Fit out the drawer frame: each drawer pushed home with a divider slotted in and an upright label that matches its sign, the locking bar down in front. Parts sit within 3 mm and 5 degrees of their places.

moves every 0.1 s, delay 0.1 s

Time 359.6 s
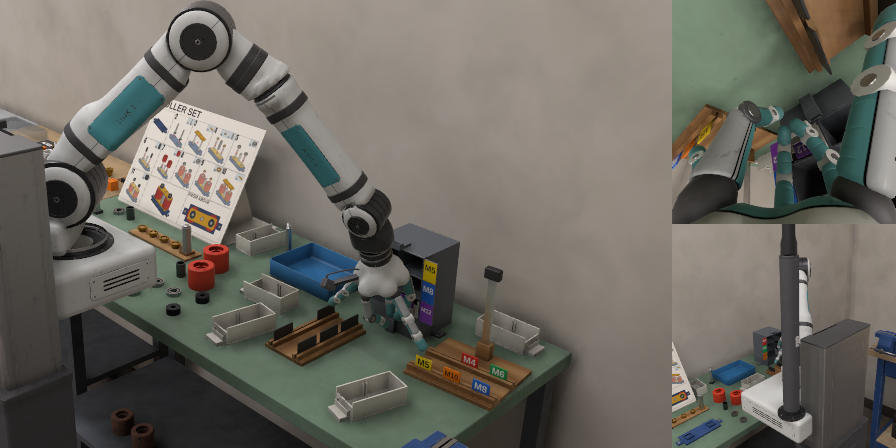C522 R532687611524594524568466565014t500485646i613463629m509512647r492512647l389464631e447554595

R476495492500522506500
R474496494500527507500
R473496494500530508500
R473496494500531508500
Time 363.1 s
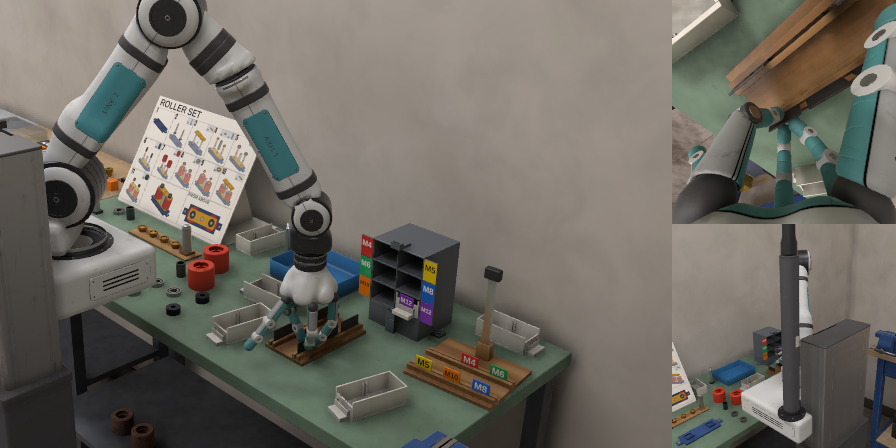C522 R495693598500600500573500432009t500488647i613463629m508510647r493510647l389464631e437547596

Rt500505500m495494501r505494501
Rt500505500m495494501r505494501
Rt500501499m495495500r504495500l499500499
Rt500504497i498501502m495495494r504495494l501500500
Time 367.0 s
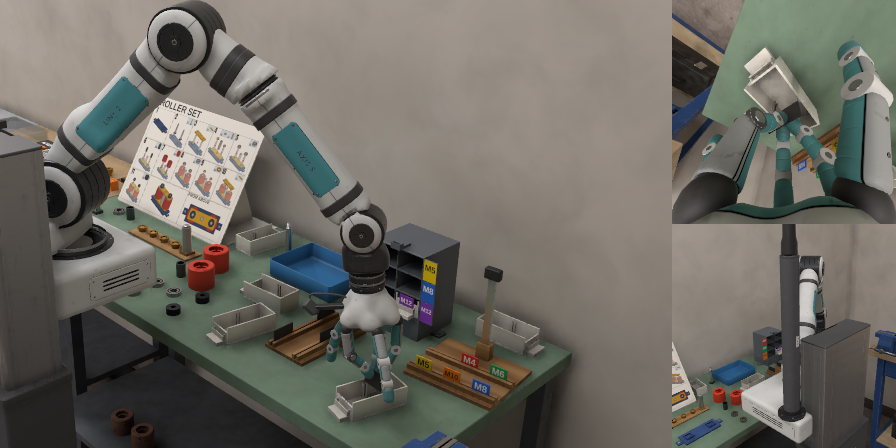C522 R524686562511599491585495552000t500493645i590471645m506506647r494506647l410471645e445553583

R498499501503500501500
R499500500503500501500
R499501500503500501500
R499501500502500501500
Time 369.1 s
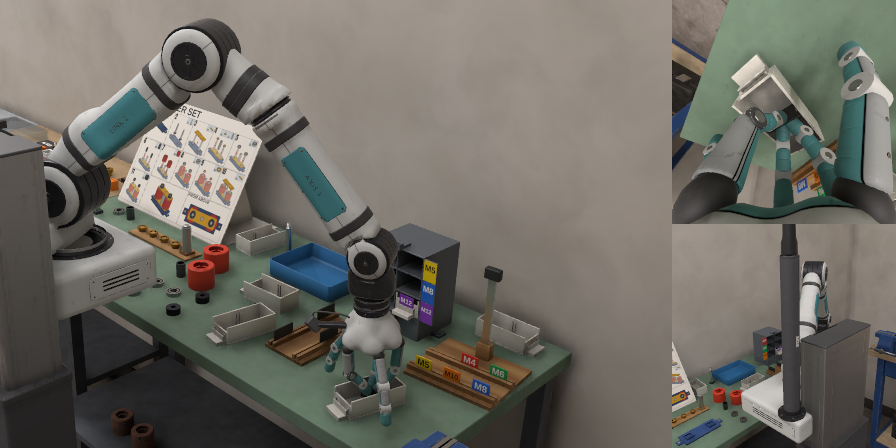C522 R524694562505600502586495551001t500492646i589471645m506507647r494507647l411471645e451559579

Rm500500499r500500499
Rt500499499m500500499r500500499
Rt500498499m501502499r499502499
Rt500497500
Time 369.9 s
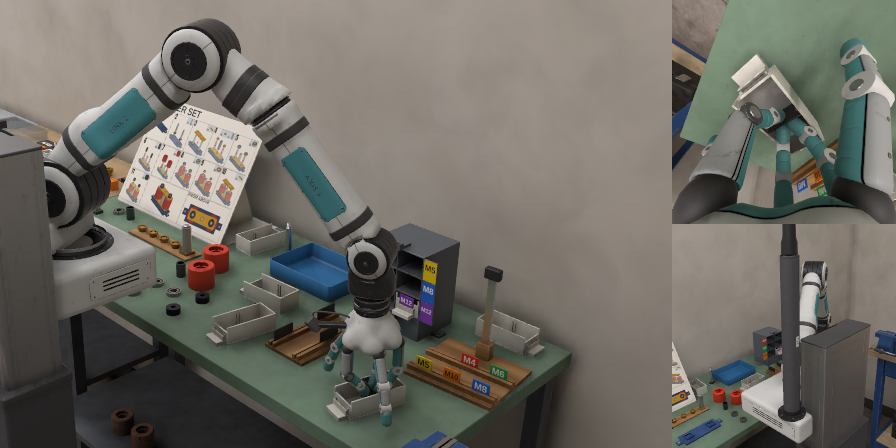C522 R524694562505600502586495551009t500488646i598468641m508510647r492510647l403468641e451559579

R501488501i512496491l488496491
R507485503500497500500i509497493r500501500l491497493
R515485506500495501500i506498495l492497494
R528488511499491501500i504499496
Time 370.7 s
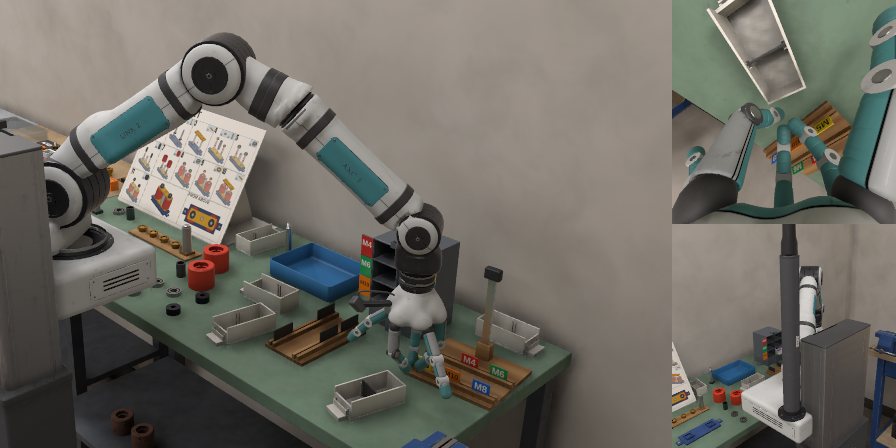C522 R544686570502600501573498568010t500487646i612464629m508510646r492510646l388464630e457565583

R536493514499489501500
R524495510499492500500
R513497505500496500500
R506497502500498499500
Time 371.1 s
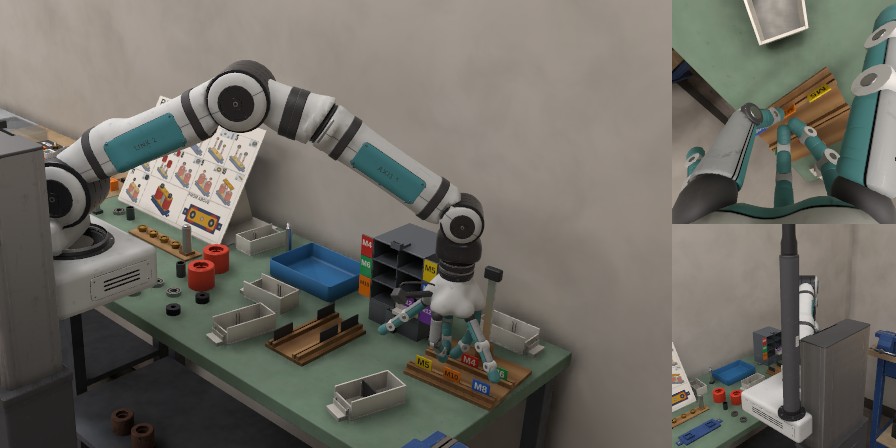C522 R558684575499600500562501578010t500487646i613463629m508510646r492511646l387464629e466577586

R502498501500499499500
R501498501
hold
hold
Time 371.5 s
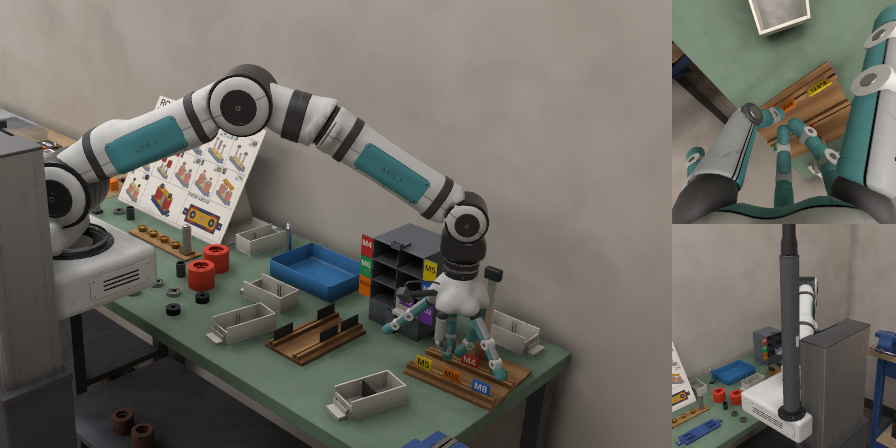C522 R559684576500600500561500579010t500487646i613463629m508510646r492511646l387464629e467578586

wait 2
R500504501t500498500m501502500r499502500
R501511502
R502516502
R502517502
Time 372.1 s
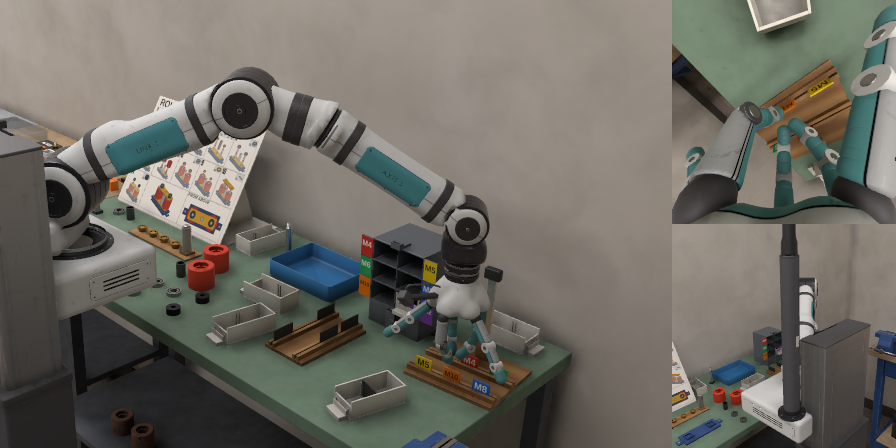C522 R560687576500600500562500579013t500486646i613463629m509511646r491512646l387464629e468581586

R501515502
R499511501
R498505500
hold
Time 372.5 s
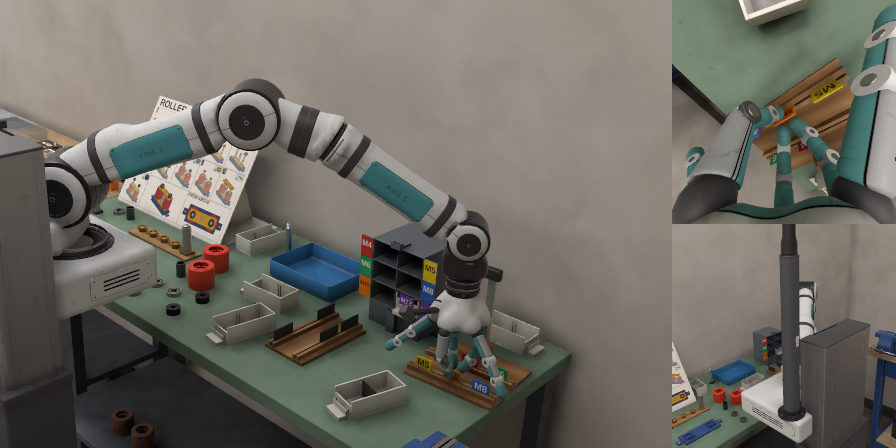C522 R561693577500600500562500579014t500485646i613463629m509512646r491512646l387464629e470584587

hold
Rt500501500m499499500r501499500
Rt500505500m497497500r503496500
Rm497496500
Rt500505500m497496500r503496500
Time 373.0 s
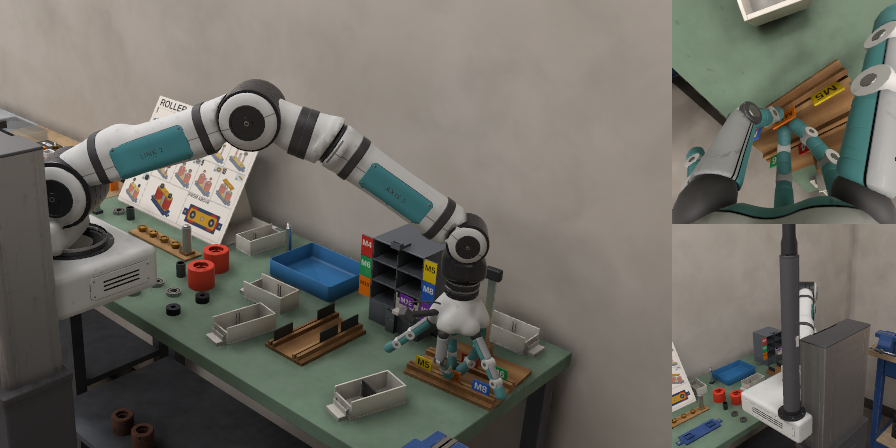C522 R560693577500600500562500579011t500487647i613463629m508511647r492511647l387464629e470584586

Rt500505500m497496500r503496500
Rt500505500m496495501r504495500
Rt500500499m495495502r505494502
R499499500t500503498i499501501m497497497r503497497l501500501
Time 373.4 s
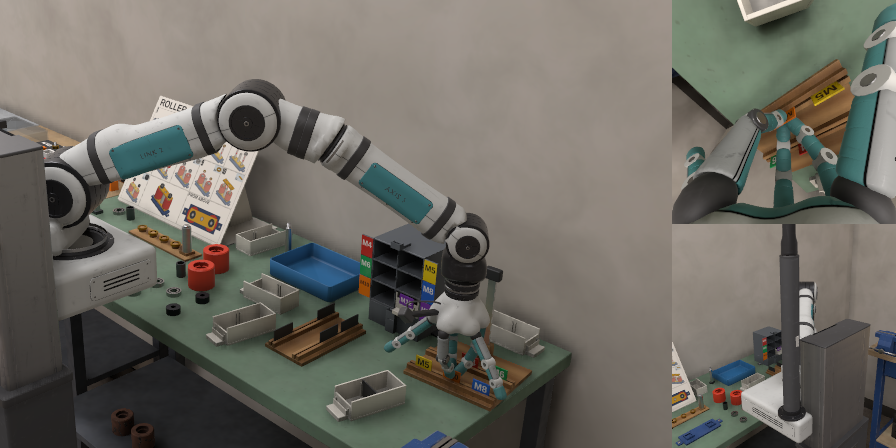C522 R560693577500600500562500579003t500492647i613463629m507508649r493508648l387464629e470584587

R499498500t500506496i496502504m495495493r505495494l506502505
R499493500i494502505
R498487500t500507497i494502505m495495495r505495496l506502505
R495481499500501500500i494502505r505494496l506502505
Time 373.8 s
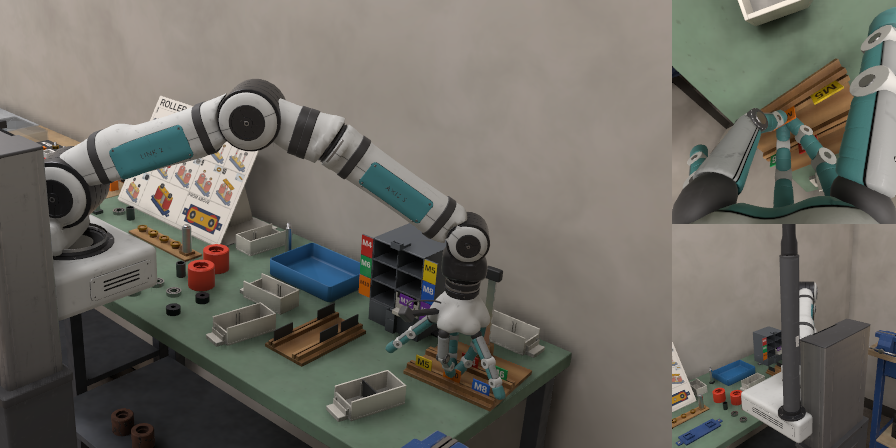C522 R561692577500600500562500579002t500493646i609465632m506507648r494507648l392465633e470584587

R490476497500502499500i494502505l506502505
R478475494499504498500i494502505l506502504
R467477491498507498500i497501502l506502504
R459483487498508498500l505502503
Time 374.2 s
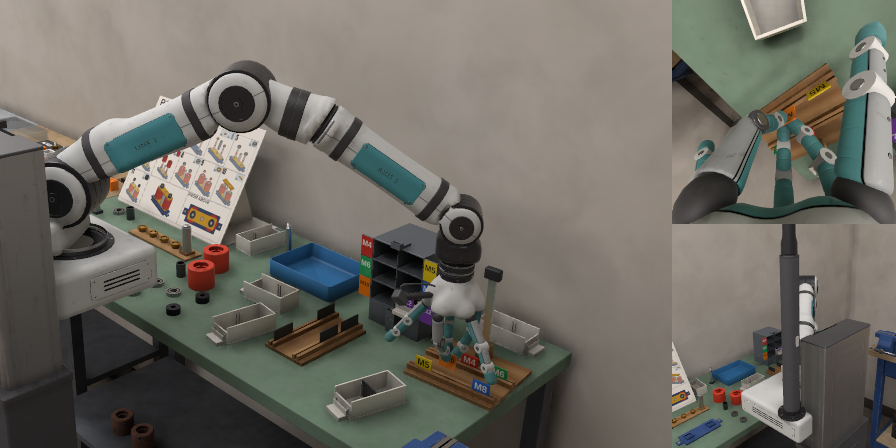C522 R554682575502600499565500576002t500493647i602467639m506508648r494508648l400467639e461570586

R455490484498509497500i501500499l505502503
R453499481498509497500
R452504481498508498500l504501502
R452507480498509498500
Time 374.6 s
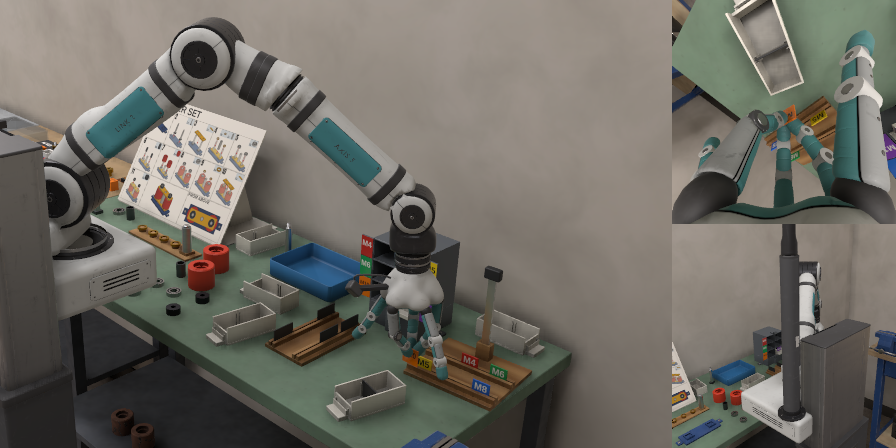C522 R538679568506600496574498567002t500493647i598468641m506508648r494508648l404469642e451558584

R454507480498509498500
R458507481498509498500
R463506483498508498500
R475504489498505499500
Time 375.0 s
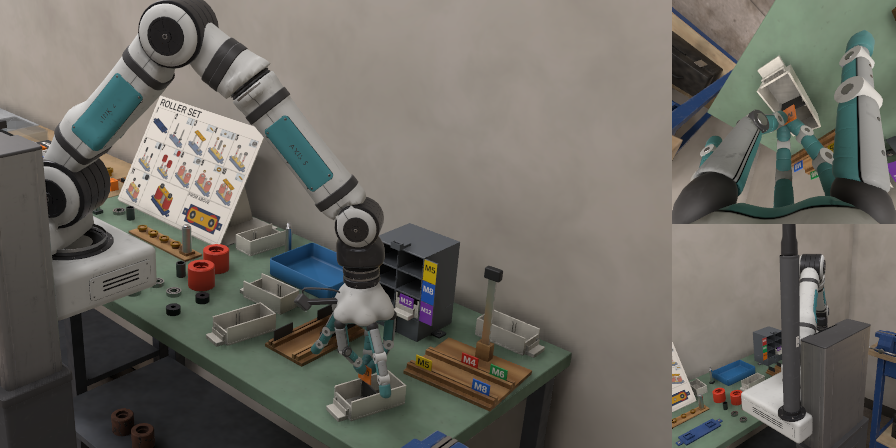C522 R516683557509599492583497556002t500493647i598468641m506508648r494508648l407470643e439549581

R486502494499503499500
R493501498
R496500499499501500500
hold
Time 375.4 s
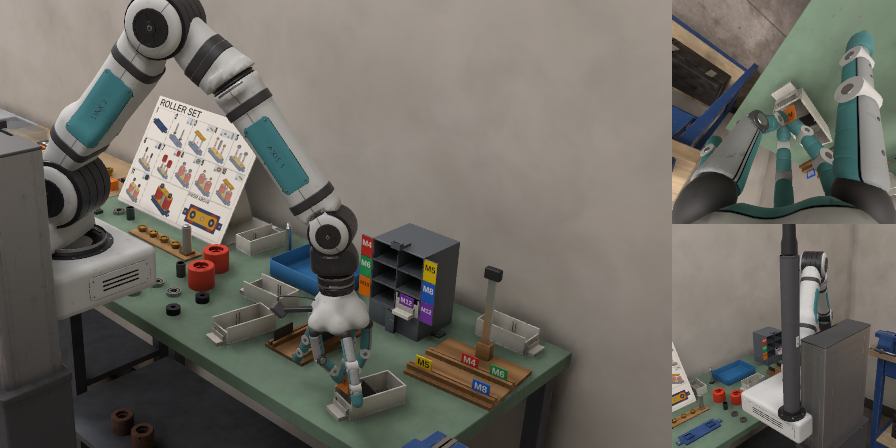C522 R511684555510599490585496552002t500493647i598468641m506508648r494508648l407470643e437548581

R499499500
hold
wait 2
R499502500500500499500t500508495m492490493r508490493l499500499
R498504500500500498500t500513492m489486490r511487490l499500500
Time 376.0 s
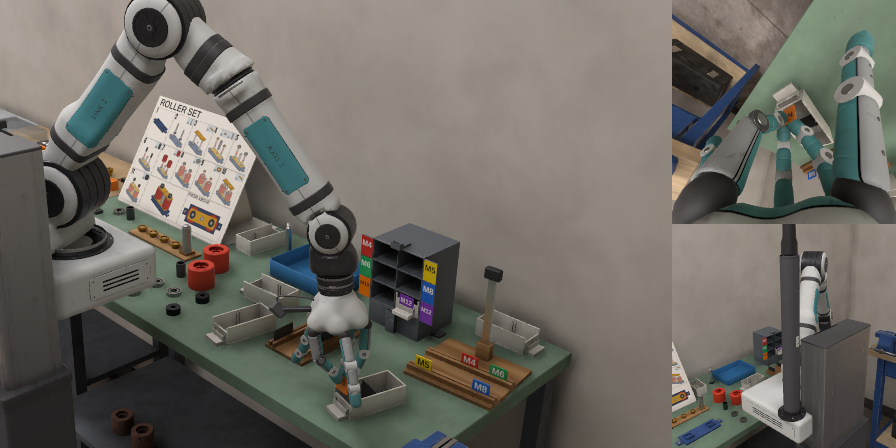C522 R510684554510599489585497552002t500493647i598468641m506508648r494508648l407470643e437548581

R498505500500499497500t500514491i503499498m489486489r511486489l502500501
R498506500500499497500l503501502
R498508500i502499498m489487489l504501502
R499509500
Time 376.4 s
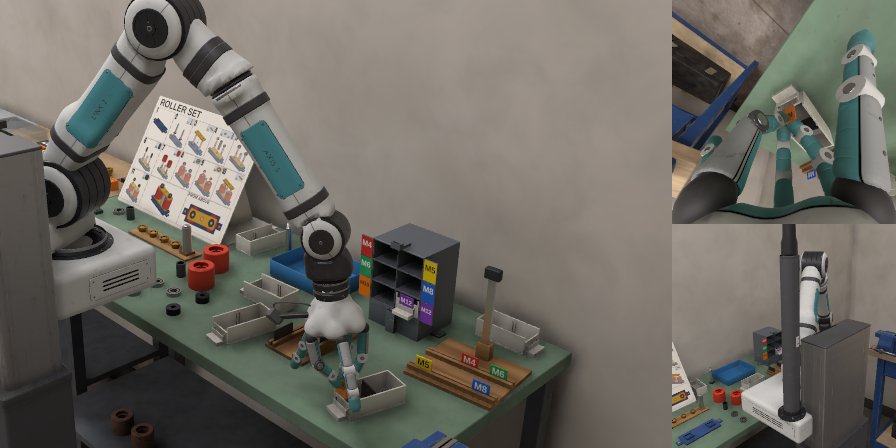C522 R510687554514598490585494553000t500494646i599468641m506507648r494507648l408470644e438548580

R502507501
R503504502
R502503502
R500502501
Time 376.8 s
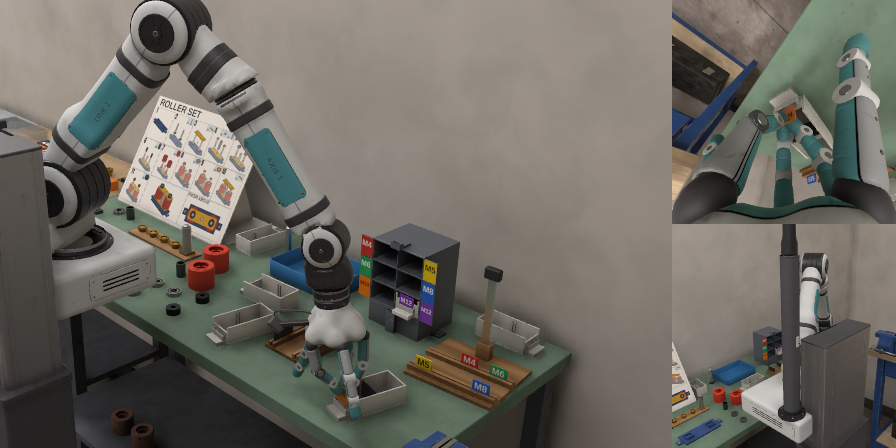C522 R511690555514598490585493553000t500494646i596469643m506507648r494507647l410471645e440550580

R499501502501500500500
R498500502502500500500
R498501500504500502500
R499502498507500504500
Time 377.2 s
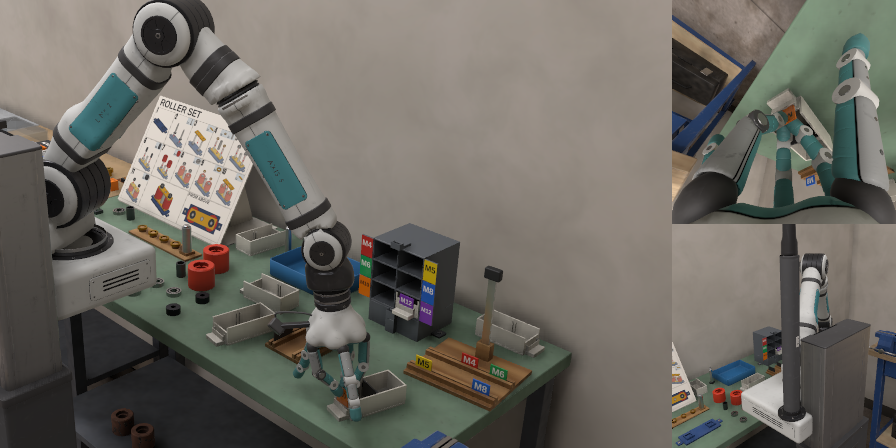C522 R511691555514599492585493552000t500494646i595469643m506507648r494507647l410471645e441551579

R501503497508500504500
R501503497506500503500
R500502498504500502500
hold
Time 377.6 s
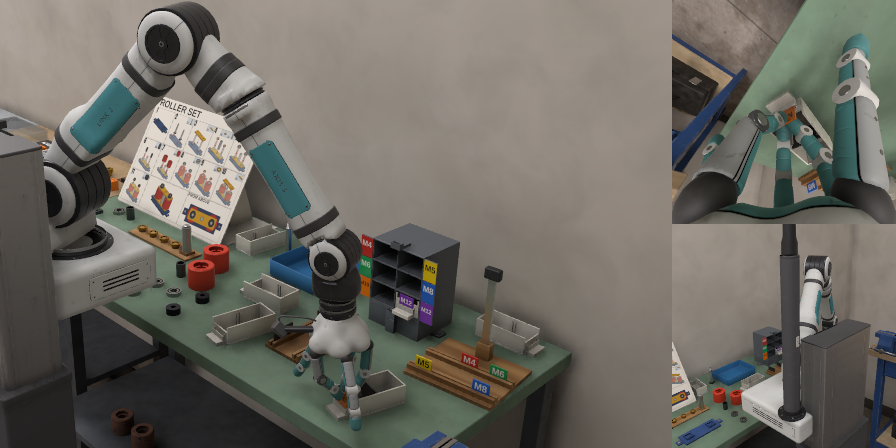C522 R511693554508600501585493552000t500494646i595469643m506507648r494507647l410471645e443553576

hold
Rt500510494i504499498m491490492r509490492l501500500
Rt500503498i501500499m497497498r503497498
Rt500499500i499500500m501500500r500501500l499500500
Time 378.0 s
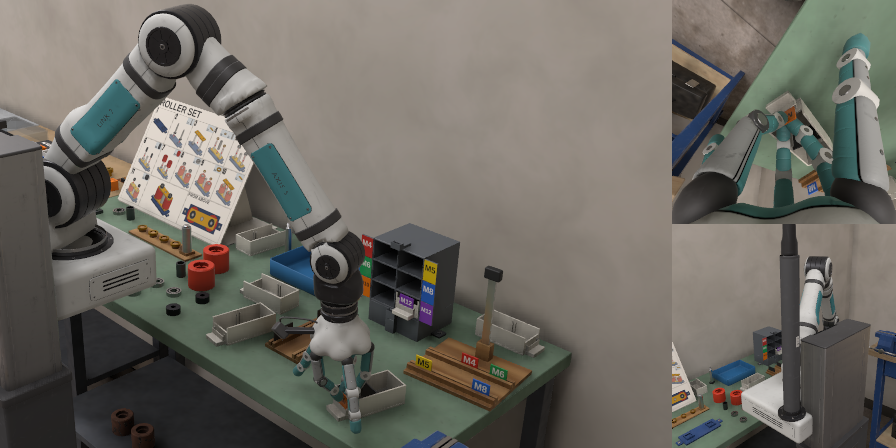C522 R511693554507600502585493552000t500494646i597469642m506507647r494507648l411471645e444554576

Ri498500501m500501500l499500500
Ri497501502m500501500r500501500
Rt500500499i498501502m501501499r500501499
Rt500497499i501500499m502503499r499502499l496499498
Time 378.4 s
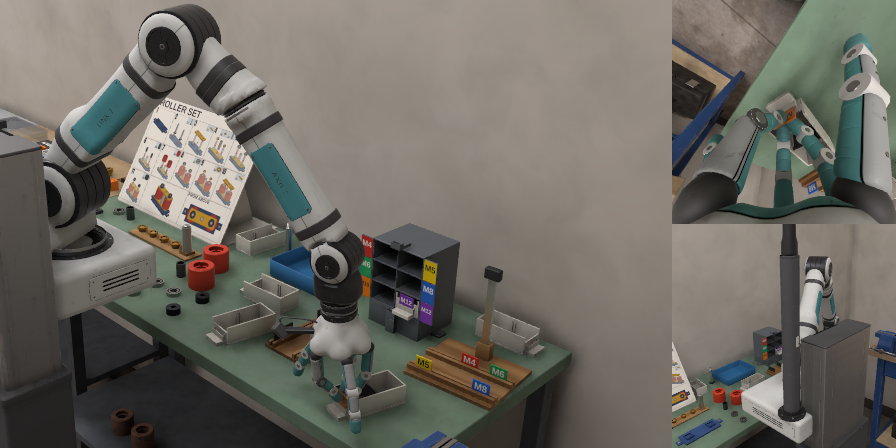C522 R511693554507600502585493552004t500492647i594469643m507508648r493509648l410471645e444554576

Rt500493499i509497494m503505499r498504499l490497494
Rt500494500i514496490m502503500r499503499l487496492
Ri512496492m501502500l487496491
Rt500499501i511496491l489496491
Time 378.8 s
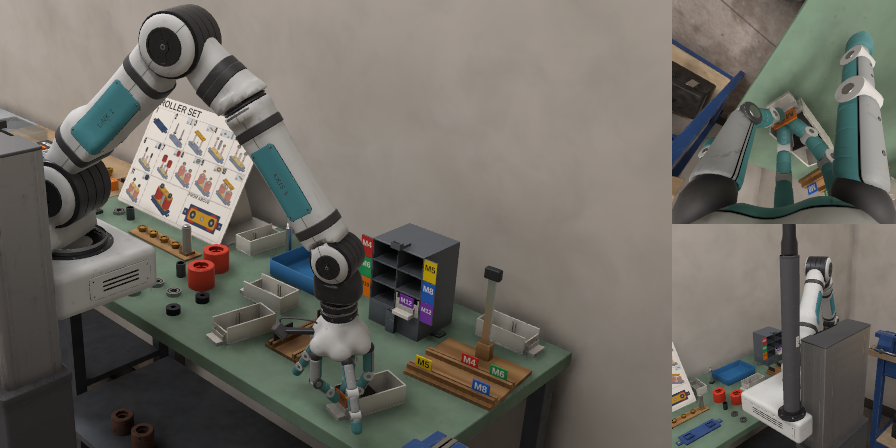C522 R511693554507600502585493552013t500486646i603467638m509512647r492511647l399467639e444554576

Ri508497493m499500500l491497493
hold
R500503501499500502500l496499497
R500508501499500504500
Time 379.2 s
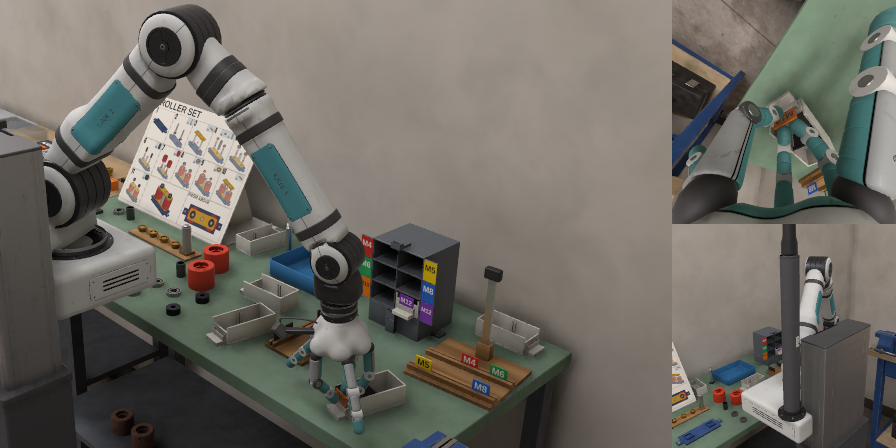C522 R511693554507600502585493552013t500485647i612464630m509512647r491512646l388464630e444554576

R501510501499500505500i501500499
R501510501499500505500
hold
Rm503501501r496501502
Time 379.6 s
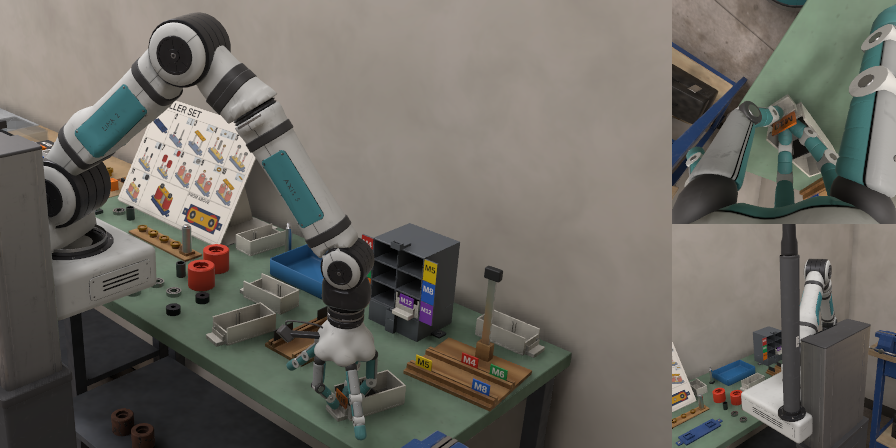C522 R512697555500600500586499552010t500485647i611464631m506511646r495511645l387464629e448557576

Ri502499498m504501501r495501502
Rr494501502
Rt500502500m503499501r496499502
Rt500505500m501497501r498496501
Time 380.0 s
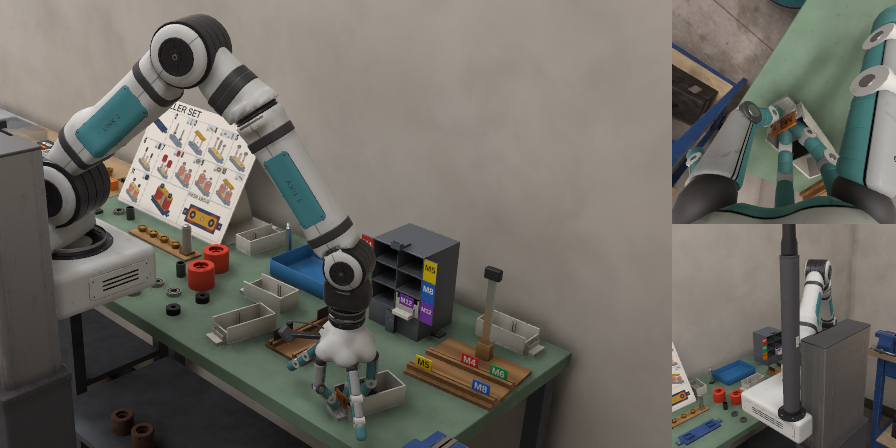C522 R512697555501600501586499552010t500485647i613463629m506511646r495511646l387464629e448557576

Rt500505500m500496501r499496501
Rt500500499m499495500r500495500
R498503500m497493501r502494501
Rt500508497i499500500m496493498r503494498
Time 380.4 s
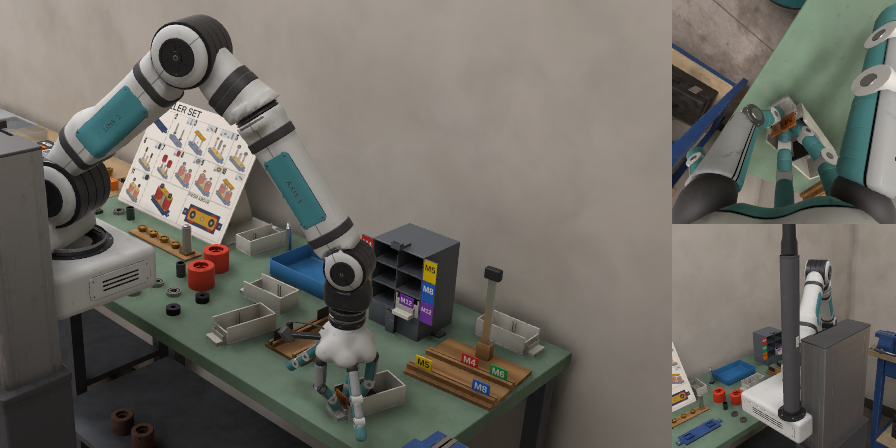C522 R512697555500600500586500552008t500486647i613463629m507508649r494508649l387464629e448558576

Rt500518490i497501503m491489489r508489490l503501502
Rt500526483i495502505m486482481r513482482l506502505
R499499500t500527481i494502505m484479479r515479480l506502505
R499494501i493502506m486479482r513480482l506502505
